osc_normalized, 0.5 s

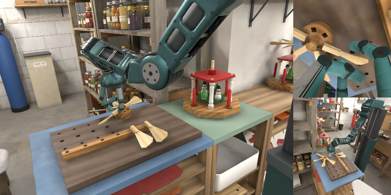R 526 183 890, -1 -1 -100, -63 78 0, 35, tips 0 29 107, 21 12 153, -21 12 153. Base. Camera -216 317 1213, 88 -30 -36, -35 -94 -6

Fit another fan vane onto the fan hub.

[-0.230, -0.053, -0.007, -0.036, -0.053, 0.474, 0.53, 0.000, 0.000, 0.000, 0.000, 0.000, 0.000, 0.000, 0.000, 0.000, 0.000, 0.000, 0.000]
